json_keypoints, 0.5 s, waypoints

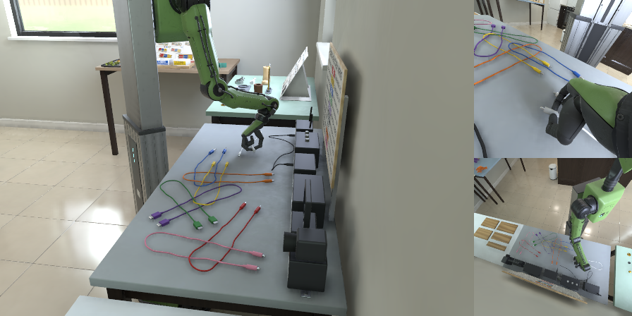R 300 -232 18, -1 -34 -94, -91 38 -13, 0, tips 18 35 105, 19 56 108, 7 44 63, -10 43 56. Base. Camera -511 -1519 663, 45 80 -41, 87 -49 0
{"arm": {"points": [300.5, -191.7, 131.0, 308.7, -235.9, 19.3, 290.4, -228.3, 16.7], "thumb": [17.6, 35.4, 105.4], "index": [19.4, 56.2, 107.5], "middle": [6.6, 44.0, 62.9], "ring": [-10.0, 42.6, 55.8]}, "base": [0.0, 0.0, 0.000]}

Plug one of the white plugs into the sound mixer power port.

{"arm": {"points": [319.5, -144.6, 190.2, 340.0, -213.1, 93.2, 328.2, -198.6, 82.9], "thumb": [20.4, 50.4, 96.9], "index": [22.1, 42.1, 98.0], "middle": [6.6, 45.0, 62.3], "ring": [-10.0, 42.5, 55.9]}, "base": [0.2, 0.0, 0.000]}
